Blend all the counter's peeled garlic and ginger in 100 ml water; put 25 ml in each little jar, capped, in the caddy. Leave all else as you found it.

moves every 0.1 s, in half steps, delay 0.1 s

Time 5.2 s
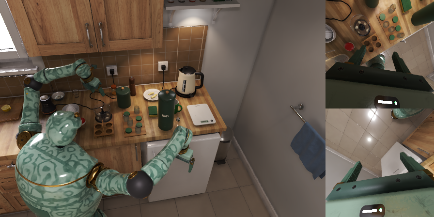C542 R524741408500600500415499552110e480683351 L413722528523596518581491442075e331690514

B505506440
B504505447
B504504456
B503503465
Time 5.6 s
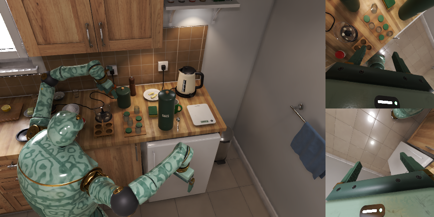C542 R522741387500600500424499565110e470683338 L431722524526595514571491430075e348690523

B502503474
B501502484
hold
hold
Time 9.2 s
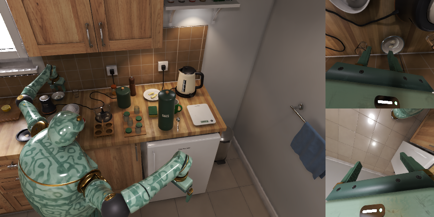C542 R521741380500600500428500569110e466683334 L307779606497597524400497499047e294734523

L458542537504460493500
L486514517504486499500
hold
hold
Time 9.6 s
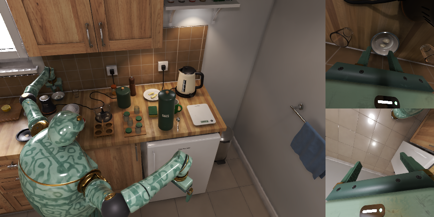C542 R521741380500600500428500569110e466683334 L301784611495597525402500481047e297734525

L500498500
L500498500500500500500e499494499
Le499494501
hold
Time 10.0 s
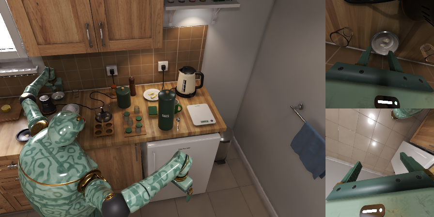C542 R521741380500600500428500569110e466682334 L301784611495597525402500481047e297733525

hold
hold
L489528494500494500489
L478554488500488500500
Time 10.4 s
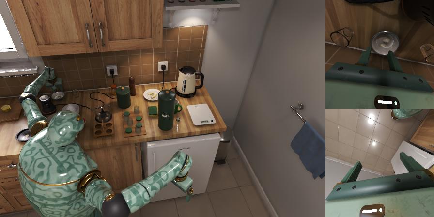C542 R521741380500600500428500569110e466683334 L301786610495597525402500480043e297734525

L475568491500488500500
L480562497500492500500
L489550503
L494538506501498499500
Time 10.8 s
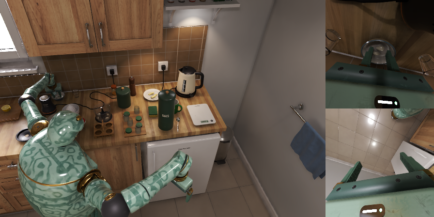C542 R521741380500600500428500569110e466683334 L296799609493597525403499474036e296736524

L497526506
L497520503
L499514501
hold
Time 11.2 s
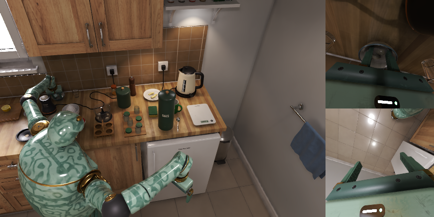C542 R521741380500600500428499569110e466683334 L296801610493596526404500474036e298737525

hold
L497506500499500499497
L497500500
L499498501499500499497
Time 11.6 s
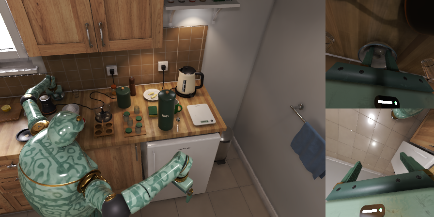C542 R521741380500600500428500569110e466683334 L296801610493597525404499473033e297737525

hold
L500498500501500499497
hold
L500498500500500500497
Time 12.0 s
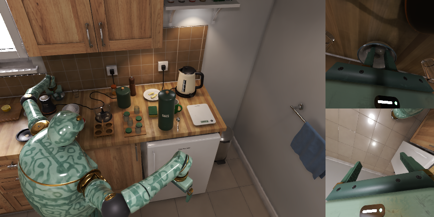C542 R521741380500600500428500569110e466683334 L296801610493597525404500473027e297737525

hold
L501500499500500500497
hold
hold
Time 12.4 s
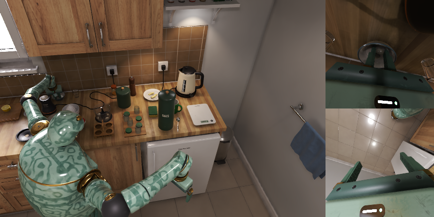C542 R521741380500600500428500569110e466683334 L296801610493597525404500473023e297737525

L502448490497504500500
L506398480497506500497
L517376475494508500497
L536388471493510501497
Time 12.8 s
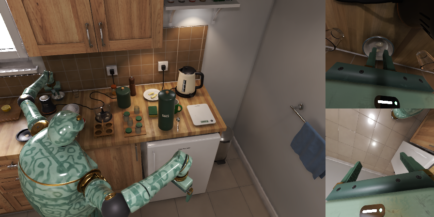C542 R520741380500600500428500569110e466683334 L298785607494597523403500477018e294735523

L561426466493510501497
L547466474494504500497
L520492489497502500497
L501500499497500500497
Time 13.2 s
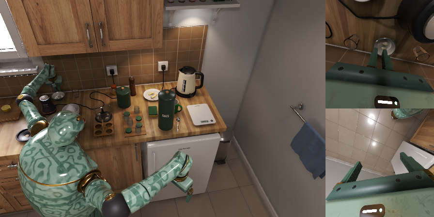C542 R521741380500600500428500569110e466683334 L306775603495598521402499481012e294734522

L500500500500500500497
L501498499500500500500
L500498497500500500497
hold
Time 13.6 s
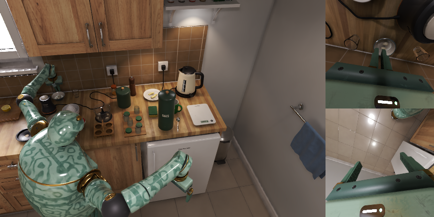C542 R521741380500600500428500569110e466683334 L306775603494598520402498481000e294734522

hold
L493460504500462492522
L484422507500424483500
L476418512500408480500
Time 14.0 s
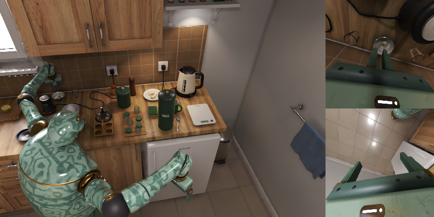C542 R521741380500600500428500569110e466683334 L305768604495598519410504457022e296732524

L469446516499404482500
L471508516499404482500
L480566514500404483500
L484598510499404484500
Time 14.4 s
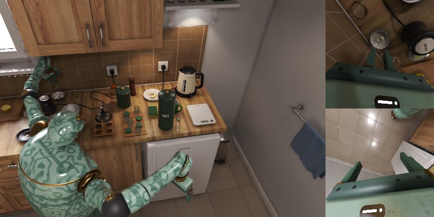C542 R521741380500600500428500569110e466683334 L300768607495599516458513410022e301730528

L490602507499404484500
L493600504500404486500
L493592504500410486500
L493558501502442490500
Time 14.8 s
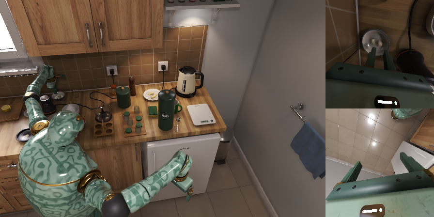C542 R521741380500600500428500569110e466683334 L297788608495599513525514404022e302735529

L497520500501478496500
hold
L501498499
L500500500500500500500
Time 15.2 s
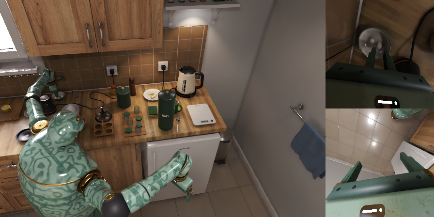C542 R521741380500600500428500569110e466683334 L297791608495599513535514407022e302736528

L500500500
hold
hold
hold
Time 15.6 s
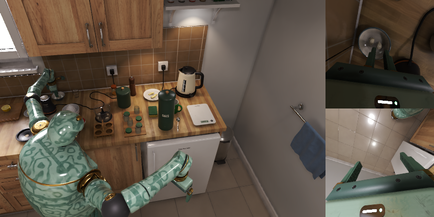C542 R521741380500600500428500569110e466683334 L297791608495599513535514407022e302736528

L497524503
L496546507
L496546507
L497530506
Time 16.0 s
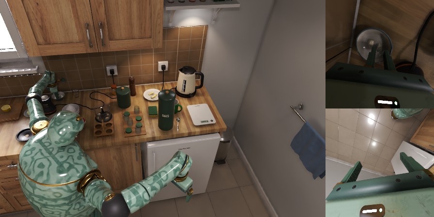C542 R521741380500600500428500569110e466683334 L296798609495599513535514407022e304738530

L500520503
L499520501
hold
hold
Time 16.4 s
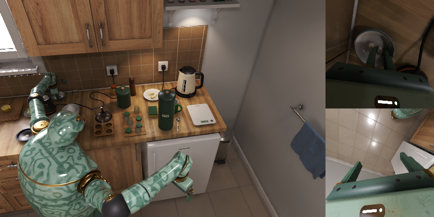C542 R521741380500600500428499569110e466683334 L296800609495599514535514407022e306739531

hold
L499512499
hold
hold
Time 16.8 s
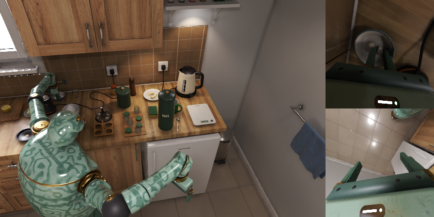C542 R521741380500600500428499569110e466683334 L296800609495599514535515407022e305739530

hold
L500506500
L499500501
L499500504
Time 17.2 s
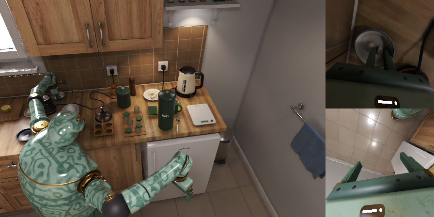C542 R521741380500600500428500569110e466683334 L296800610495599514535515407022e305739531

L499504504
L500508503
L500510503
hold
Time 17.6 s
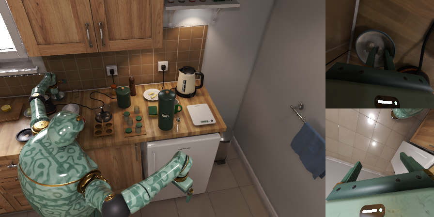C542 R521741380500600500428499569110e466683334 L296800610495599514535515407022e307739532

L499510501
hold
L499510501
hold
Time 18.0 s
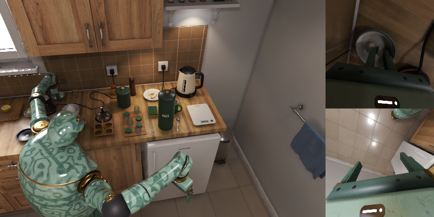C542 R521741380500600500428499569110e466683334 L296800610495599514535515407022e307739532

L500502500
L500496500
hold
L500496497
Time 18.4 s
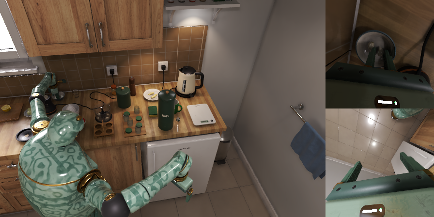C542 R521741381500600500428500569110e466683334 L296800611495599513535514407022e307739532

hold
L499498499
hold
hold
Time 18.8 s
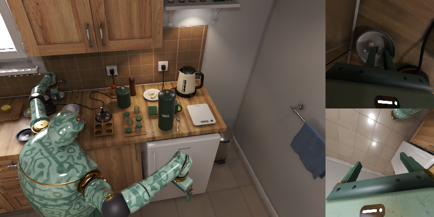C542 R521741380500600500428500569110e466683334 L296800610495599513535514407022e307739532

L500498497500500500497
L501500496
L501504496
L501506499
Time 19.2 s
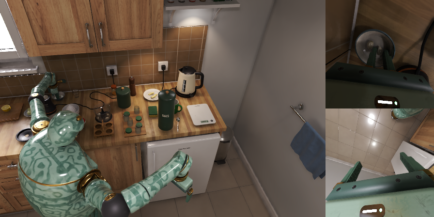C542 R521741380500600500428500569110e466683334 L296800610495599513535514407019e306739531

L500508500
L500508500
L500506500
hold
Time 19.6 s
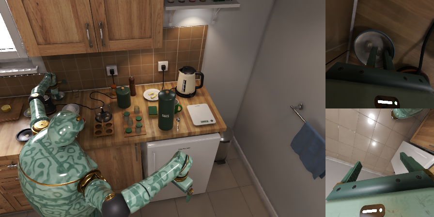C542 R521741380500600500428500569110e466683334 L297801610495599513535514407019e306739531

hold
L500502500500500500497
hold
L499500501500500500497
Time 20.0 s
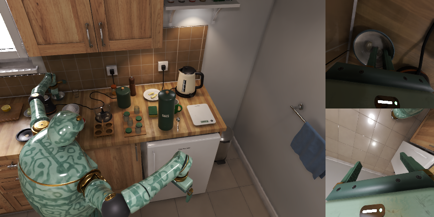C542 R521741380500600500428500569110e466683334 L297801610495599513535514407017e306739531

hold
hold
hold
L499500499
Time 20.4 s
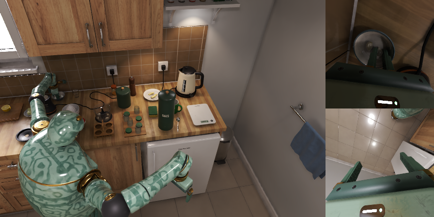C542 R521741380500600500428500569110e466683334 L297801610495599513535514407016e307739531

hold
hold
hold
L516458488500504500500
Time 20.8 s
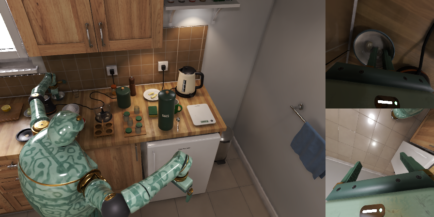C542 R521741380500600500428500569110e466683334 L296801610495599513535514407016e306739531

L537418475497508500500
L566408462497512500500
L587426455496516501500
L601440452496520501500
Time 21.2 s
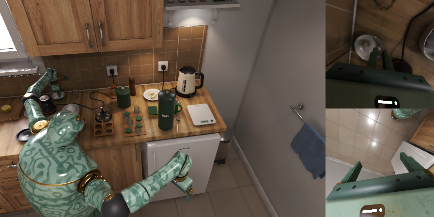C542 R521741380500600500428500569110e466683334 L309785603495599512527513405016e298735526

L604448449494520500500
L610454447494518500500
L613462447494518500500
L614474448494518500500
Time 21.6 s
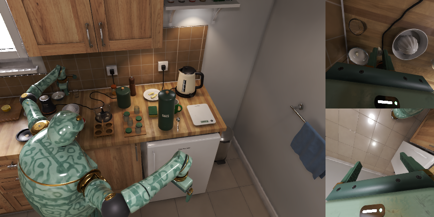C542 R521741380500600500428500569110e466683334 L331776593496599510514510402016e298734526

L614484445493520498500
L616492444493520498500
L618498444494518500500
L618500444494518500500e549492528
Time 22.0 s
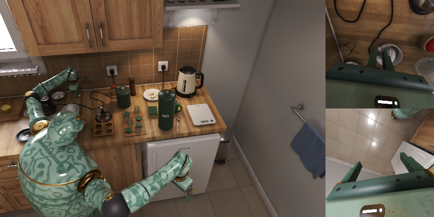C542 R521741380500600500428500569110e466683334 L355774583497600507501507400016e305733530

L617500445493520498500e553488526
L614498445494520497500
L614500445496518499500
L616500444496518499500
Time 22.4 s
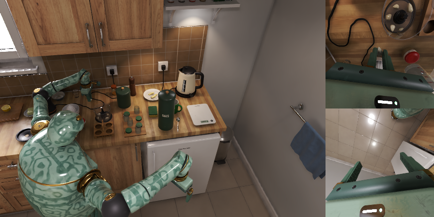C542 R521741380500600500428500569110e466682334 L379774572499600504487504401016e317731536

L614502445493518498500
L601518452494516497500
L581534460496514499500
L549528475
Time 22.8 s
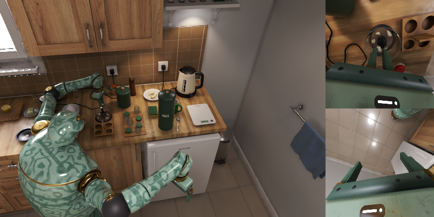C542 R521741380500600500428500569110e466682334 L400778562499600500476500403016e332732540

L519510490
hold
hold
hold
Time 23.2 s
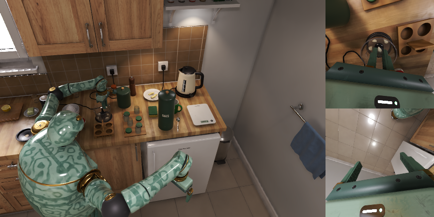C542 R521741380500600500428500569110e466682334 L402779561500600500475500403016e334733540

hold
hold
hold
hold
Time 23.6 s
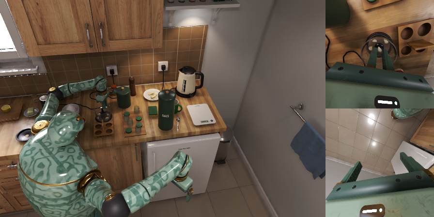C542 R521741380500600500428500569110e466682334 L402779561500600500475500403016e334733540

L499518499
L499536496
L500540494
L500534494
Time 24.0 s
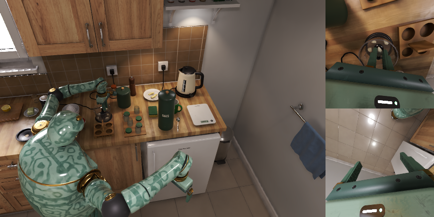C542 R521741380500600500428500569110e466682334 L402785560500600500475500403016e334736540

L500518497
hold
hold
hold
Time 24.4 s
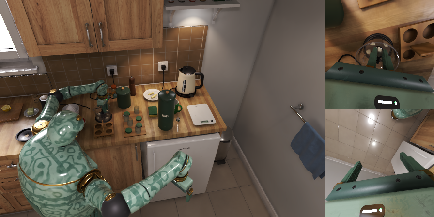C542 R521741380500600500428500569110e466682334 L402787560500600500475500403016e334737540

hold
L500500500500500500510
hold
hold
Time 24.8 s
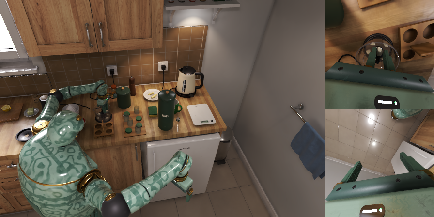C542 R521741380500600500428500569110e466682334 L402787560500600500475500403026e334737540

hold
hold
hold
L493474501
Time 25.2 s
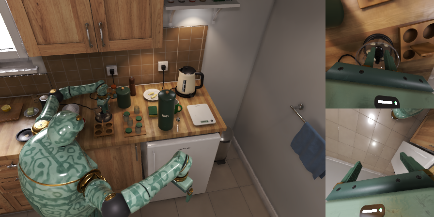C542 R521741380500600500428500569110e466682334 L402787560500600500475500403026e334737540

L481432507501498499500
L454422522504494501500
L420454541506490503500
L396488556506488503500
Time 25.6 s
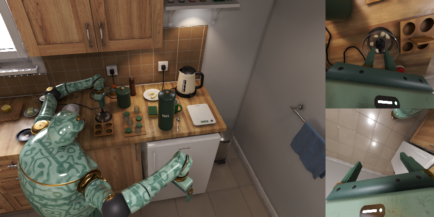C542 R521741380500600500428499569110e466682334 L394775564499600503479502402026e327732539

L384500562506486503500
L384500562507486504500
L387498559508486506500
L387498559510488504500
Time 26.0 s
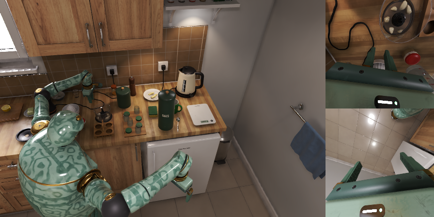C542 R521741380500600500428499569110e466682334 L370775577496600507488506401026e313732534

L387500559508488503500
L387500559508486503500
L387500559508486503500
L387502559508486503500
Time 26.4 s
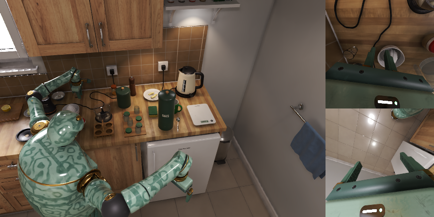C542 R521741380500600500428500569110e466682334 L346775589493599512497512401026e303733529

L389508560508488503500
L389514560508488503500
L389520560508486503500
L390526559510486502500
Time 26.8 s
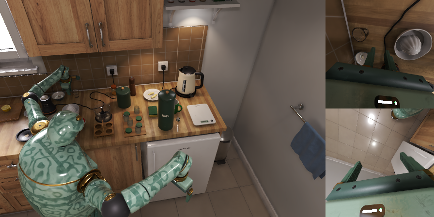C542 R521741380500600500428500569110e466682334 L323778601491598516506517402026e299734527

L394530558510486502500
L401540556510488502500
L411556555508490503500
L437552541507492502500
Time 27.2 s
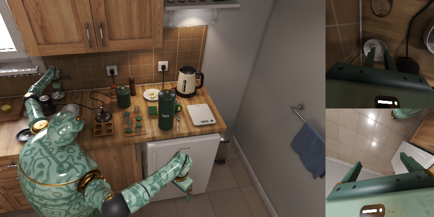C542 R521741380500600500428500569110e466682334 L302786612488597520514522403026e303736529

L470528521
hold
hold
L500500500501500501500
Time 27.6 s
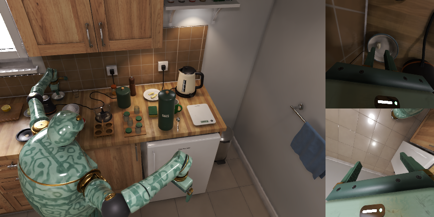C542 R521741380500600500428500569110e466682334 L298790614488597522516524404026e305737530

L501500501
hold
hold
hold
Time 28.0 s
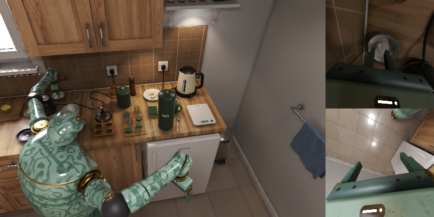C542 R521741380500600500428500569110e466682334 L298790615487597522516524404026e305737530

hold
L496528510500500500497
L493552518
L493556518
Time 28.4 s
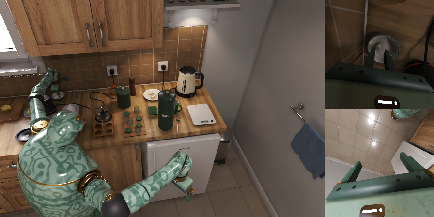C542 R521741380500600500428500569110e466682334 L297795616487597522516524404023e309739532

L496540513
L497520506
L499506499500500500500
L500506492494500500500
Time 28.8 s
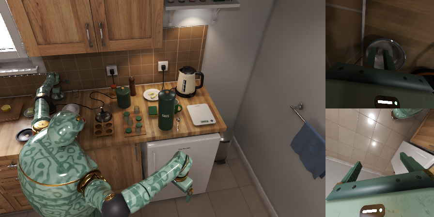C542 R521741380500600500428499569110e466682334 L296800618487597522516524404023e314741535

L502508484487500498500
L503508480484500498500
L503510480486500497500
L502508487490500498500
